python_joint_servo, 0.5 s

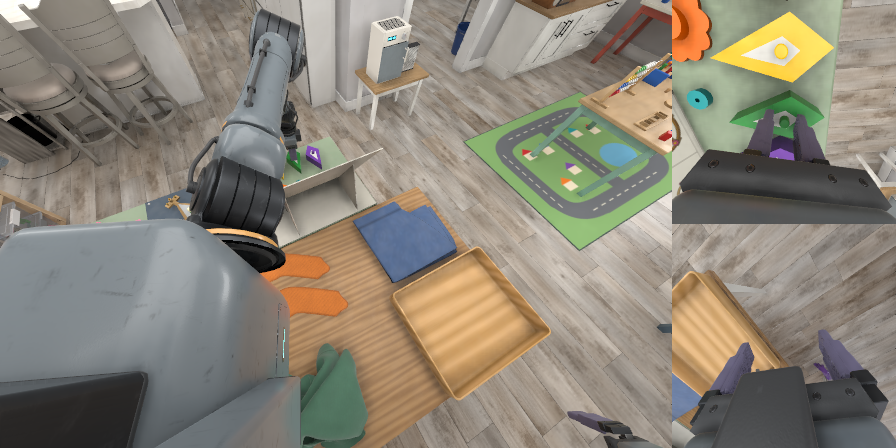R joints 41 -12 9 79 -36 -115 34, 628 -158 221, 14 2 -99, -2 -100 -2, 94. L joints 139 76 111 72 23 27 115, 30 789 49, 0 0 -100, -14 99 0, 30. Torso joints 548. Base. Head 86 63. Camera 164 63 781, 3 45 -89, 100 -7 0
right.servo_j([0.713, -0.217, 0.151, 1.377, -0.625, -2.002, 0.590])
right.gripper.move(0.094)
left.servo_j([2.424, 1.324, 1.944, 1.257, 0.397, 0.476, 1.999])
left.gripper.move(0.030)
torso.move(0.548)
base.move(0.000, 0.000, 0.000)
head.move(1.499, 1.099)

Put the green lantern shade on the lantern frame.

left.servo_j([2.424, 1.323, 1.942, 1.257, 0.398, 0.475, 2.000])
left.gripper.move(0.000)
